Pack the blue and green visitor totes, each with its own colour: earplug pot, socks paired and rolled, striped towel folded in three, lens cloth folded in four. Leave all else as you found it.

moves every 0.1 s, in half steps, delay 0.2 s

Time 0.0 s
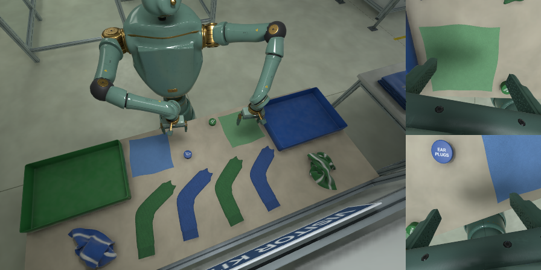C563 R467734373499600500401499485110e401650376 L572727387500600500401500484110e581625441

hold
B502502504
B506507513
B512514525
L506502499 B517519535
R506500499 B520522541
B521524543
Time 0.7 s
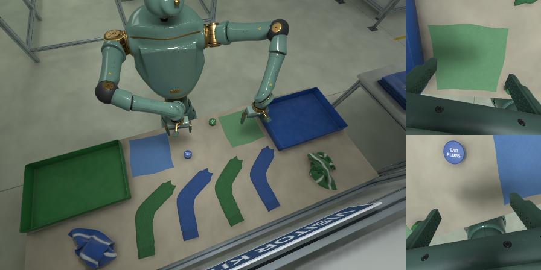C563 R476734371500600500402499480110e407650372 L580726390501600500402501479110e586625444

B520522540
B516518532
B510511521
hold
L493496502
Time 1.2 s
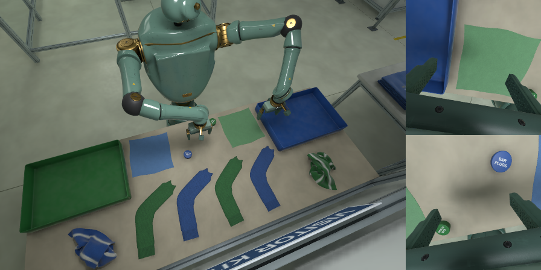C563 R502734367499600500406499467110e435650359 L603727400500600500406500466110e601625455

hold
hold
hold
hold
hold
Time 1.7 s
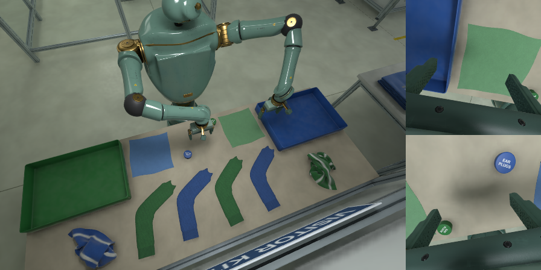C563 R503734367499600500406499466110e438650358 L604727401500600500406500465110e603625456

hold
hold
hold
R500500503
R503500510504504498500
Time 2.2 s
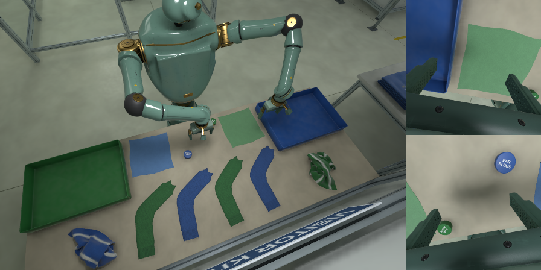C563 R503734367499600500406499466110e438650358 L604727401500600500406500465110e603625456

R510500520508508496500e500504500
R518500532513514493500e504502501
R526500545519520489500e504502501
R532498557524526488500e506506502
R539496568533534487500e510510503
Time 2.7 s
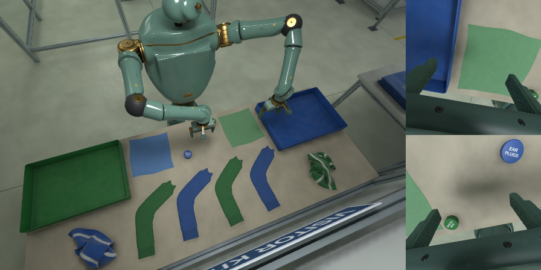C563 R506734372503600506404505474110e438651358 L604727401500600500406500465110e603625456

R548490575538540486500e510512503
R554482584544546489500e510516503
R562472590551554489500e510516503
R568462592559560492500e512518504
R575452590566566496500e512520504
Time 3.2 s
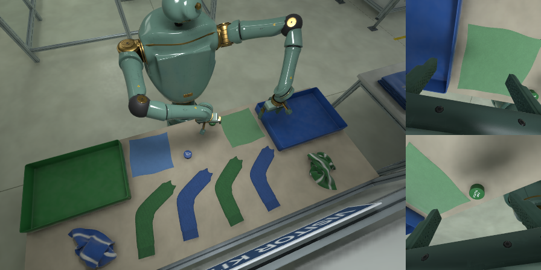C563 R518732391520592534402517512110e441653359 L604727401500600500406500465110e603625456

R581440582573572500500e509522505
R584432572581578507500e515524507
R586426559586582513500e512524507
R588426540592584518500e514526508
R585430520599584523500e514528508
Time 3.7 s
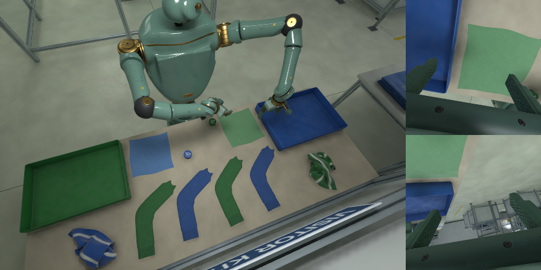C563 R538718413551562560431487572110e445658361 L604727401500600500406500465110e603625456

R584438499604586529500
R576452480607588534500
R567470466609588538500
R553494457611586542500
R539516452610586544500e513530513
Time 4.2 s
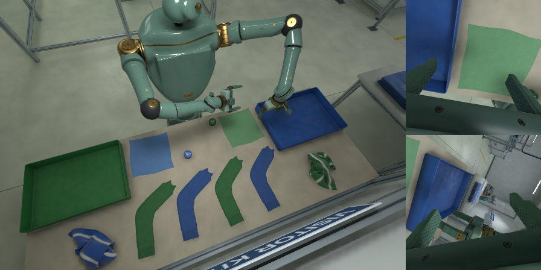C563 R559702414583530547502414551110e449663363 L604727401500600500406500465110e603625456

R523538450609586546500e516528515
R506556456605586548500e516524515
R488570466597584547500e516522515
R471580478591582549500e516522515
R456584489579580551500e516520515
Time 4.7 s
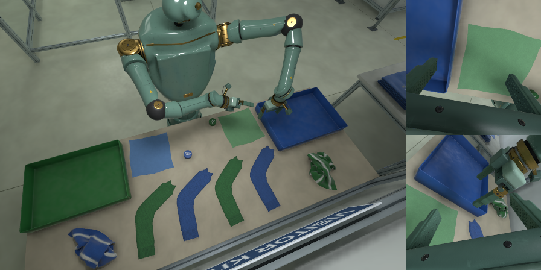C563 R567710403591541509538426444110e453670366 L604727401500600500406500465110e603625456

R442582501571578552500e517516513
R431576508561574552500e516514512
R425566516552568550500
R421554520542562550500
R422544523535556550500e513506513
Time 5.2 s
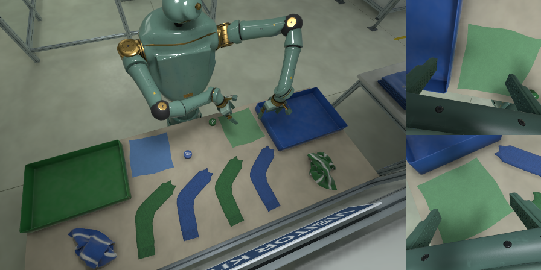C563 R553731401563577492498491400110e457675370 L604727401500600500406500465110e603625456

R425534523527550546500e511508511
R429524524523542543500e510506510
R433516522518536539500e510504507
R443510519513530533500e508504506
R451506518508524529500e508504506
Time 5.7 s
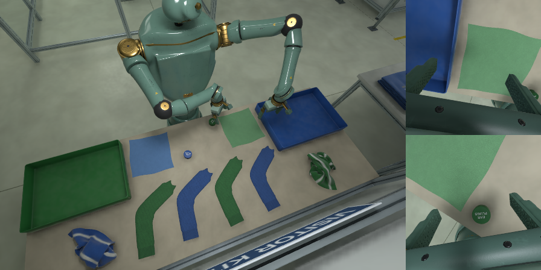C563 R534740407525597495454508412110e459677372 L604727401500600500406500465110e603625456

R459500514506518525500e506502505
R469498511505514519500e505502504
R477500507505510514500e503502502
R485500506503506510500e503500502
R493498502e503500502
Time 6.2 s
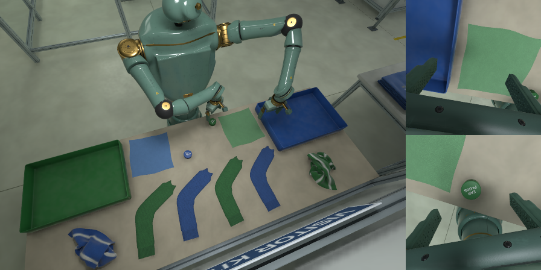C563 R524741410503600500437502422110e460678373 L604727401500600500406500465110e603625456

hold
hold
R500512503500500500495
R502528504500500500478
R505550506
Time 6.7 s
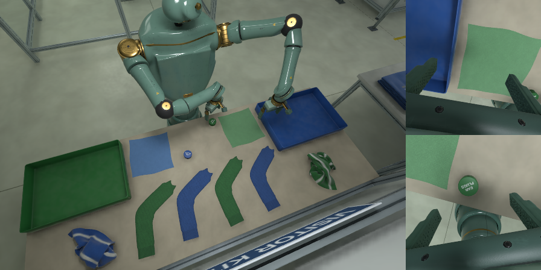C563 R522741411500600500436500423110e461678374 L604727401500600500406500465110e603625456

R507566510500500500487
R507572510
R505570509
R504564505
R502556504
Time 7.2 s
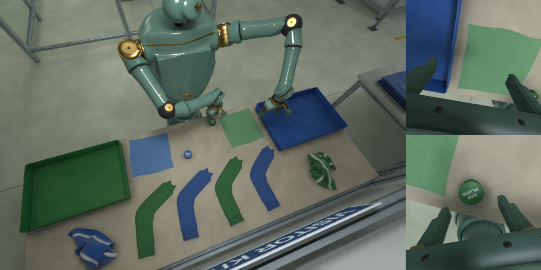C563 R524756413499600500436500423075e461687379 L604727401500600500406500465110e603625456

R500550503
R499544502
R500534500
R500522500
R500510500
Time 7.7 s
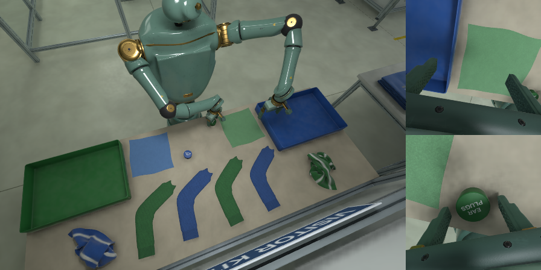C563 R524770413499600501436500423075e461695384 L604727401500600500406500465110e603625456

hold
hold
hold
R499500502498500499497
hold
R500500500500500500497
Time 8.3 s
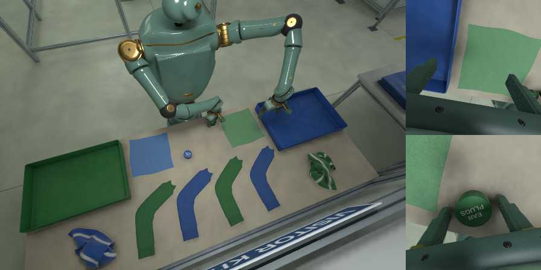C563 R524772413500600500436500423075e461697386 L604727401500600500406500465110e603625456

hold
R500498500500500500497
hold
R497500500500500500497
hold
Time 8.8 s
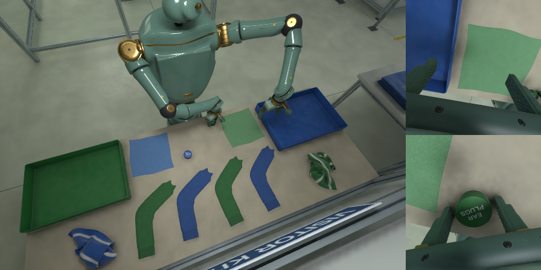C563 R524772413500600500436500423066e461697386 L604727401500600500406500465110e603625456

R499500502500500500497
R500498500
R500498500500500500497
hold
R500500500500500500497
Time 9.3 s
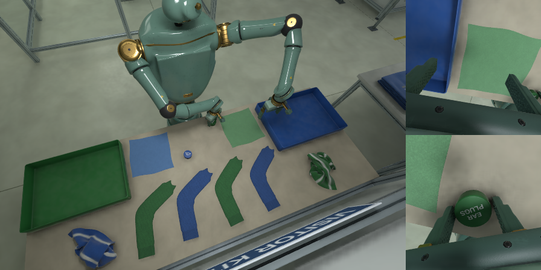C563 R524772413500600500436500423060e461697385 L604727401500600500406500465110e603625456

hold
R499500502500500500497
R499498502
R499498502500500500497
hold
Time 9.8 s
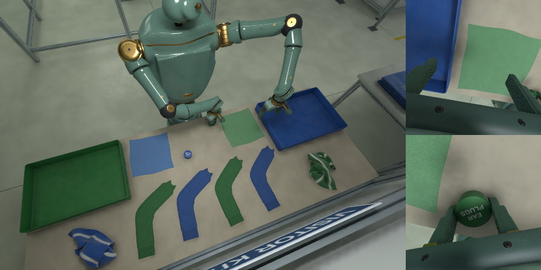C563 R524772413500600500436500423051e461697386 L604727401500600500406500465110e603625456

R500500500
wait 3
R497488498
R493476492
R491458485
R486444479
R476440472500502500500
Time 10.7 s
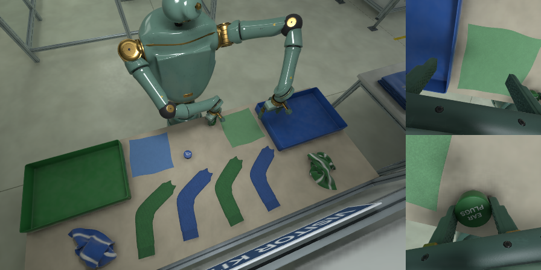C563 R524770413500600500436500423051e460695384 L604727401500600500406500465110e603625456

R464446468500504500500
R449458461500506500500
R434470454500508503500
R422482450500510503500
R418488449500510500500
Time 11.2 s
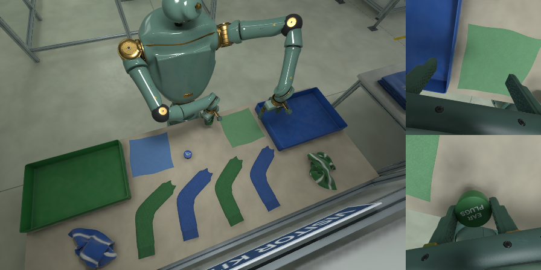C563 R516757405501600500434501425051e453688373 L604727401500600500406500465110e603625456

R413490449500512500500
R413490449500512503500e407488474
R415490447500512503500
R415490447499512502500
R416488448500510500500
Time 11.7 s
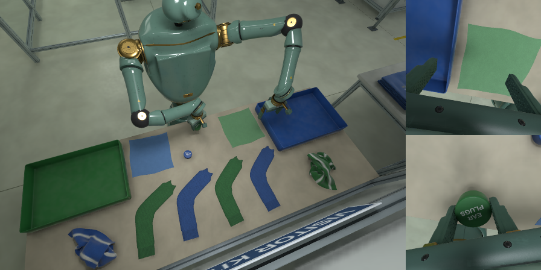C563 R496753392501600500427500432051e431683363 L604727401500600500406500465110e603625456

R415490450502510501500
R415490450502512501500
R414490451499512502500
R413492456499510502500
R411494465499510502500
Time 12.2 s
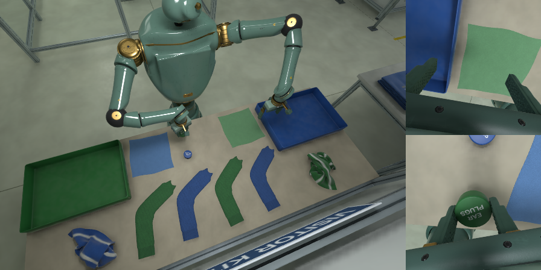C563 R474750379501600501421501439051e405678361 L604727401500600500406500465110e603625456

R408498469500510500500
R405500473500510500500
R404500477502510501500
R404498477500510503500
R404498477499510502500
